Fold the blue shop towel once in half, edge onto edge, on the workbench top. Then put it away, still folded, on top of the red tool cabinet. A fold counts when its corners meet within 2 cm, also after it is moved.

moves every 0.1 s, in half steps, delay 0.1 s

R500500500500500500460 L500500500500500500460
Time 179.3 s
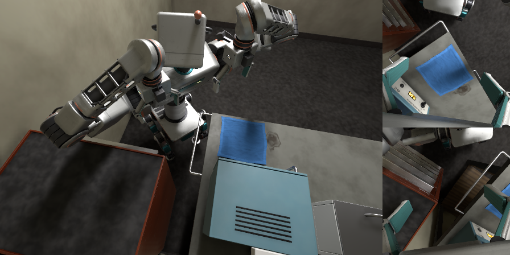C561 R470644347500600500583500556144e404619313 L541633377500600500583500556144e597606427

R510510498502510500460 L504504500500498500460
R524524497502524498460 L512510499500496500460
R536536494504536496460 L520516497500492500460
R542542494506542496460 L526520495500490500460
R542542494506546496460 L530522495500486500460
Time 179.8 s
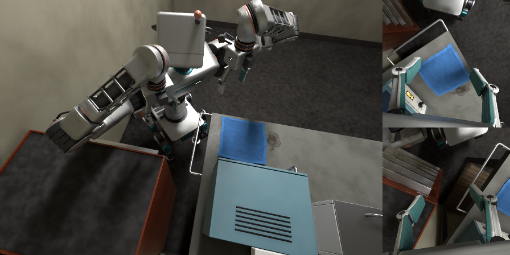C561 R474648346501600502590498543093e407621310 L543635376500600500581500559104e598607427

R542542496506546496460 L534526496500486500460
R544542496504546496482 L538530494500484500460
R546544496506544496500 L542532494500482500478
R546542498506544496500 L542534494500482500500
R546540500506544496500 L544534494500482500500
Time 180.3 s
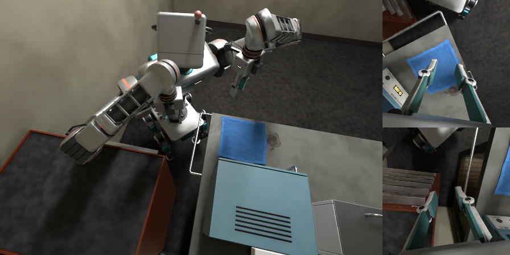C561 R483657345505600505599495510040e415629304 L551641375500600500573500568040e604612428

R548538502504546496500 L544536494500482500500
R550538502504546494500 L544536494500482500500
R550538504506546494500 L542536494500482500500
R550536508506546496500 L542536494500482500500
R550534510506546496500 L542536494500482498500
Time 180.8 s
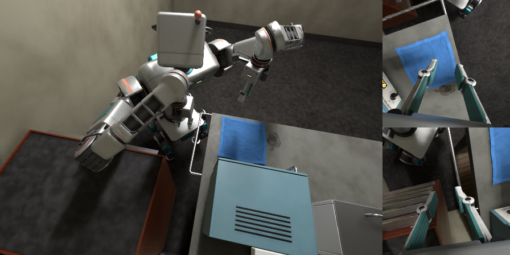C561 R494666346510599506597492475040e423635300 L561649374499600500563501578040e612618431

R551532512504544496500 L542536496500482498500
R551530514504544494500 L542536496500482500500
R551530516506544496500 L540538494500482500500
R551528520506546496500 L542540494500482500500
R553526522506546496500 L542538494500482500500e524532507
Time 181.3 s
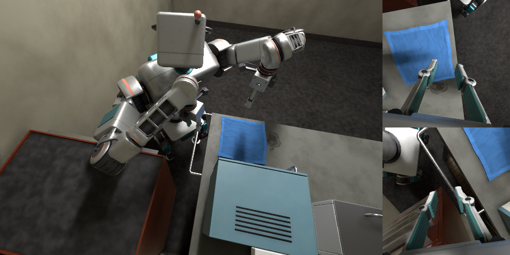C561 R505673349514599506582492444040e433641298 L570657373500600500552500586040e617624433

R551524524504546494500e556524501 L540536494500480500500e524534507
R551522524506544494500 L540538494500482500500
R551522526506544496500 L540540494500482500500
R553518528506546496500 L540540494500482500500
R553516532504546496500 L540538494500482500500
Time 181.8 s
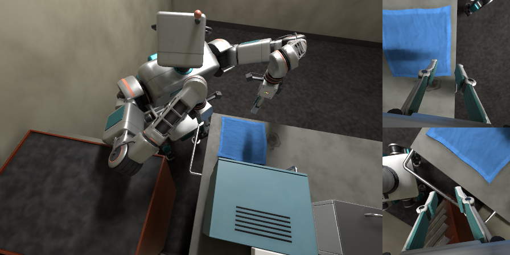C561 R517678354519598505558493419040e445645298 L579666371499600500539500592040e623632436

R551514532504546494500 L540538496500482498500
R549512532506544494500 L538538496500482498500
R549512534506544496500 L536538496500482500500
R548508536506544496500 L534536494500484500500
R548508538504546496500 L532534495500484500500
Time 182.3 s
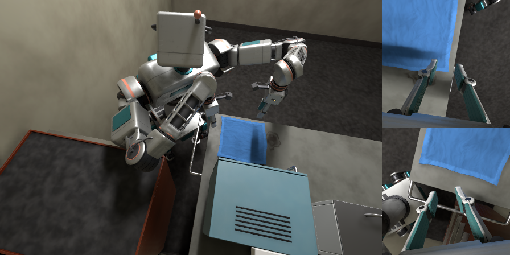C561 R528681361523597501527495404040e459647302 L587674370500600500526500597040e626638438

R546506538506546496500 L530530495500486500500
R546506538506546494500e563508531 L528528495500490500500
R548506540506542494500 L526526495500494500500
R550506542504538496500 L524526497
R550506542502528498500 L520522499
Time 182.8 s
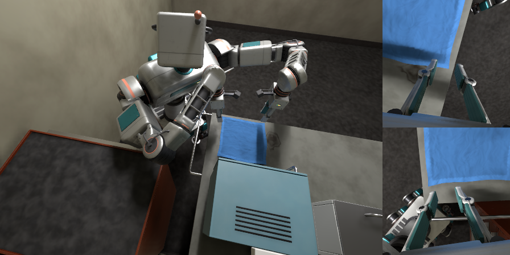C561 R539683370525597497493499400040e472648308 L594681369500600500518500598040e629642440

R552504544 L518518499
R540504536500506498500 L514514499
R523504519
hold
hold
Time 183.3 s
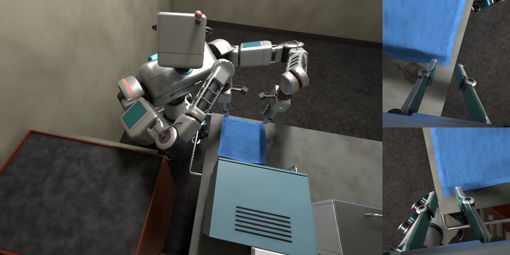C561 R547684377525597495482499402040e483646316 L597684369499600500518500598040e630645442

hold
R502502500 L500504500
R504520500 L504520498
R504540500 L508538496
R506558500 L510558496
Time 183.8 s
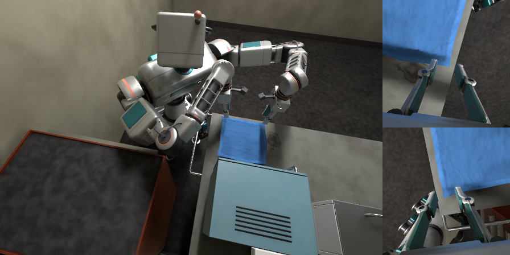C561 R548685377526597495483500402040e483647316 L597686369500600500518500598040e630645442

R506564500 L510564496
R504560500500502500500 L506560498
R502552500e506542494 L504550500
R500540500 L502540500
R500530500 L500532500
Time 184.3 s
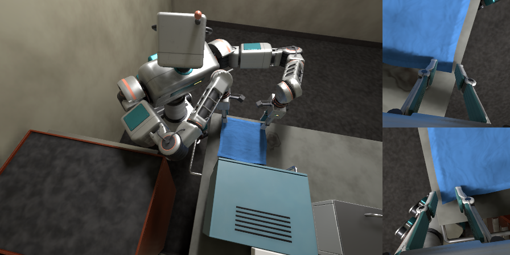C561 R548698377526597495482500402040e484655315 L599698368500600500518500598040e632653443

R500516500 L500518500
R500508500
L500508500500502500500
hold
hold
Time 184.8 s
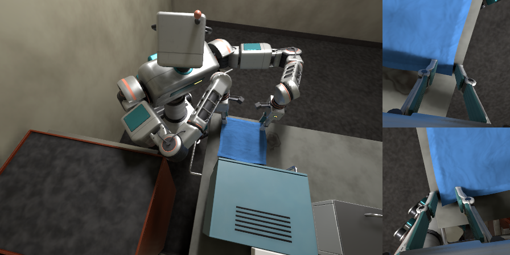C561 R548700377526596495482499402040e484658314 L599701368500600499518501598039e633655443

R500506500502500500460 L500508502502500500490
L500508502502500500490
L502506502502500500490
L502506502504500500490
L502506502504500500490
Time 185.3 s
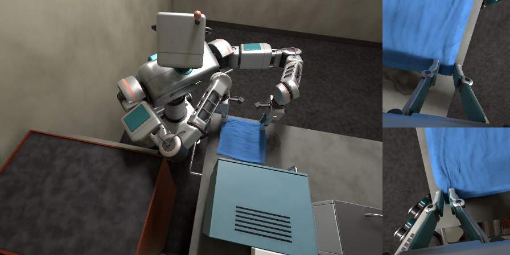C561 R548700377526597495482500402012e484659314 L599701368500600499518501598029e633655443

L500506502502500500490
L500506502502500500490
L502504500502500500495
R500504500 L500504500502500500495
L500504500502500500495
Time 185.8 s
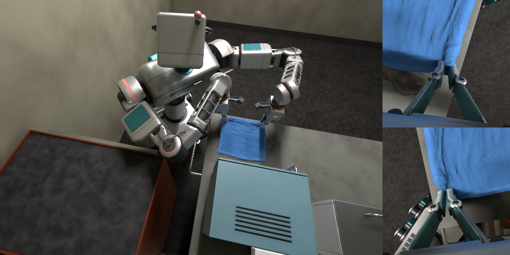C561 R548701377526596495482500402004e484659314 L599701368500600500518500598009e633655443

hold
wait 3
L502504502500500500490
hold
hold
hold
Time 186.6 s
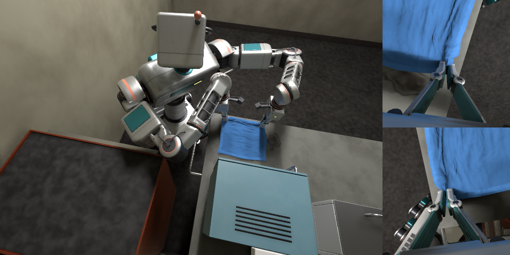C561 R548701377526596495482500402004e484659314 L599701368500600500518501598004e633655443

hold
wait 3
R500476500 L500476500
R500446500 L500448500
R502410500 L500410498e484446491
R500388502 L500386500e478434489
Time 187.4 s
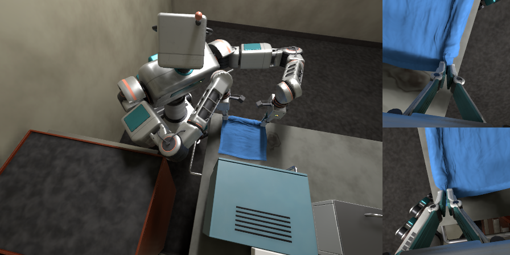C561 R549697377526597495482500402004e484656314 L599698368500600500518500598003e633653443

R500376502 L500376498500502498500
R500374500500502500500 L500374498
R498372498e483410529 L498372496
R498370494500502500500e480412533 L498370494
R498370492e476414535 L498372490
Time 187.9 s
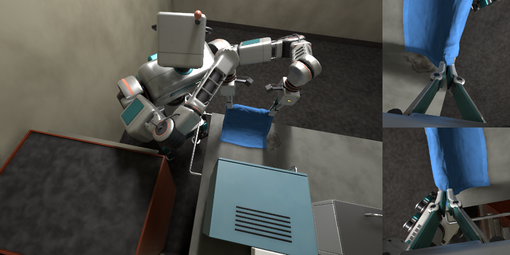C561 R548668377526597495481500402004e482637319 L599668368500600500519500598003e627636441

R499374488e474414537 L497376486500502500500
R493396470 L494396466
R488424445 L489426443
R484482417 L484484417
R483532399500502500500 L482536401
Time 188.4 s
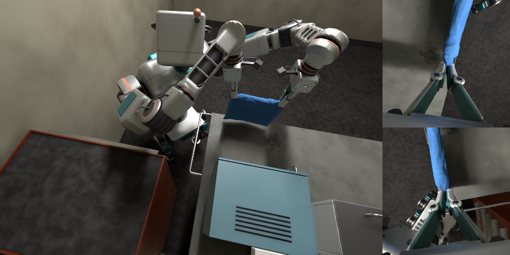C561 R547644371526597495481500402004e475621325 L597645361500600500519500598003e614617436

R483570395 L483572397
R480580401 L480580401
R480586409 L480584409e490560421
R480588413 L480586413e489564423
R486586419 L486588419e487560429
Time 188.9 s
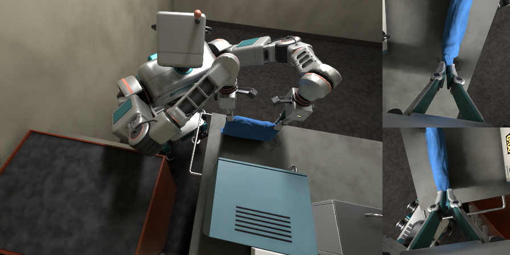C561 R543659350526596495481500402004e464631311 L593660340500600500519500598003e608624418

R487576427 L487578427
R487560443 L487560441
R490548456 L490548456
R495534470 L495534470
hold
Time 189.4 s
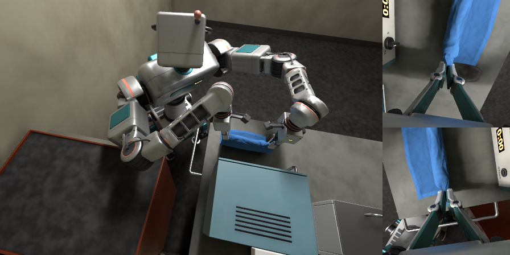C561 R540674335526597495481500402004e456643302 L591675325500600500519500598003e604634405

hold
hold
hold
hold
hold
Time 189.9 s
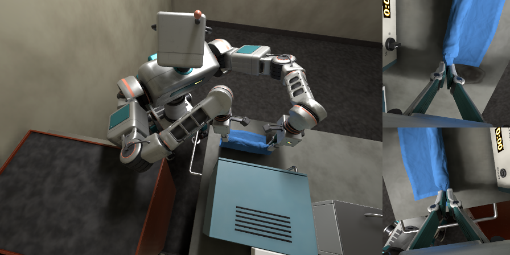C561 R540675334526597495481500402004e455645301 L590676324500600500519500598003e604636404

hold
hold
L502502500
hold
hold
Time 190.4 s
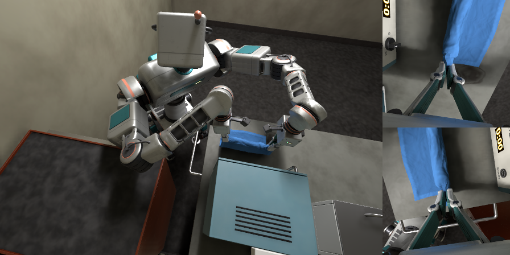C561 R540675334525597495481500402004e455645301 L591676324500600500519500598003e604636404

hold
R503512518 L505512518
R510526537500502500500e528520503 L512526537500502500500
R517542561 L519544557
R521550571 L523552567
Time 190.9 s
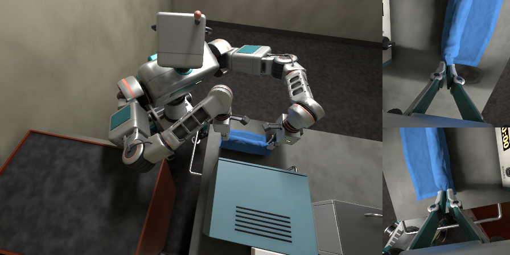C561 R541678338526597495480500402004e457646301 L592679328501600499520501598003e607637406

R519556571500502500500 L519558567502502502500
R515558565 L517558563
R514556555 L514556551502502500500
R510552540 L510550540
R507542530 L507540528
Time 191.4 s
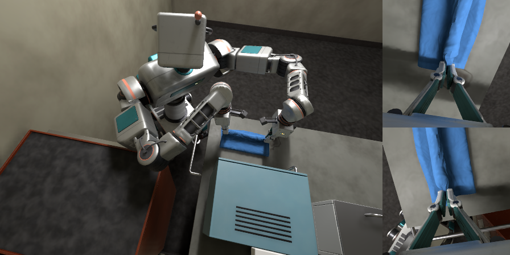C561 R545690352526597494480500402004e467653304 L596691341500600499521501598003e620646418

R503532522 L503532520
R501520512500502500500 L503520512
L502510506
R500502500
hold
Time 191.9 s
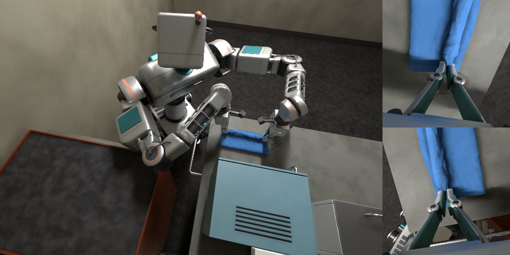C561 R546695356526596494479500402004e470657304 L597696345500600500521500598003e624650422

hold
R500500500500500500540 L500500500500500500532
R500500500500500500540 L500500500
R500500500500500500540
R500500500500500500540
R500500500500500500540
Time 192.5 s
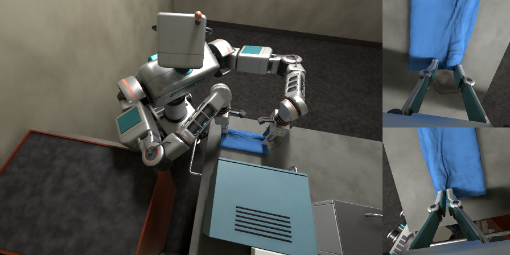C561 R546695356526596495479500402004e470657304 L597696345500600500521500598036e624650422

R500500500500500500540
R500500500500502500540
R500500500500502500527
hold
hold
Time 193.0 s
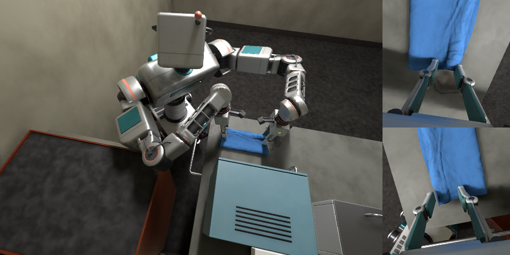C561 R546695356526596494479500402050e470657304 L597696345500600500521500598036e624650422

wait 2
R500498500 L500498500
R500486500502508502500 L500482500
R500474500504516504500 L502464500e494484500
R500470500506528506500 L504446502
R498476500508536506500e515486513 L508440504
R498482500508542508500e517492513 L516438509
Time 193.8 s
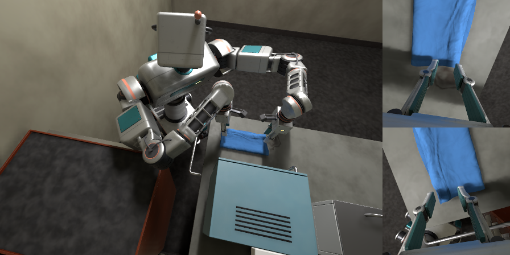C561 R546691356523597494468502405050e471654306 L597690345500600500521500598036e623647422

R498484498510544508500 L521440513
R498482498508542508500 L527442517
R498482496508542508500 L531444521
R498486494508542508500 L533450522
R496490490510544508500 L535454522
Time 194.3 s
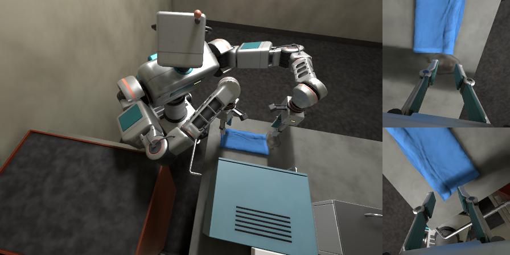C561 R545688356515599494442504419050e474652308 L601678348500600500521500598036e622639426

R495492488508544506500 L531456519
R495496486508544506500 L527458517
R495502484508542508500 L523464515
R495506484510546508500 L521470513
R496504490508566504500e500506498 L519476513
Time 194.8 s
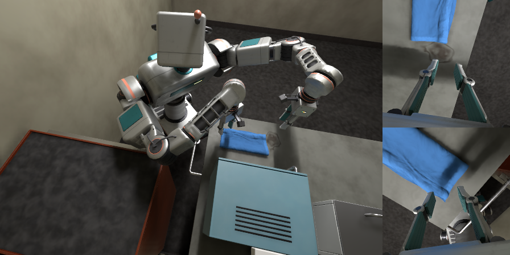C561 R544687352507600497416505446050e475651309 L609668353500600500521500598036e621632431

R498502496508590500500e502506498 L514478511
R498500500506606500500e502502500 L510484506
R500500500506606500500e502502500 L508490504
R500500498504576500500
hold
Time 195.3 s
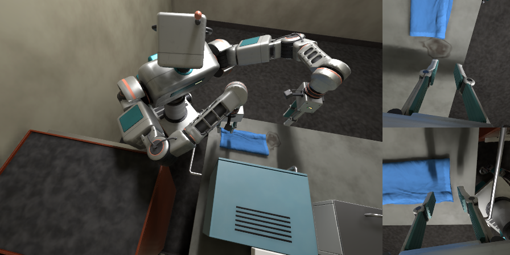C561 R544687351505600499401505512050e475653309 L611664354500600500521500598036e620629433

R500500500
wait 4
L498498500
hold
hold
hold
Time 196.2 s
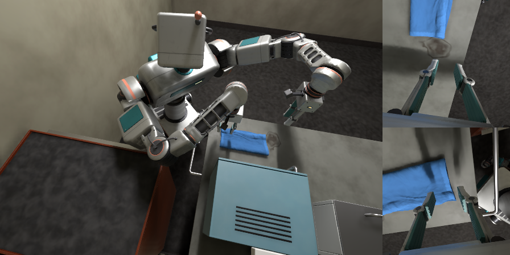C561 R544687351505600499402505521050e475653309 L611664355500600500521500598036e620629433

hold
R504524494
R507548488
R507566486
R507564488
R504552494
